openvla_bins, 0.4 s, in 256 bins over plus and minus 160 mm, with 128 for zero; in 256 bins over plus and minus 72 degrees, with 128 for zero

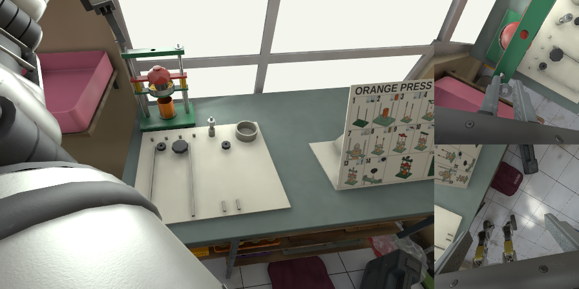R 466 -8 187, 0 67 75, 75 49 -44, 110. L -275 -307 572, 15 61 78, 41 67 -61, 19. Base. Head 41 48. Camera 540, 0 -67 -74

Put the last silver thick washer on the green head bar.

128 128 128 128 128 128 255 131 127 133 128 128 128 0 128 128 128 128 128
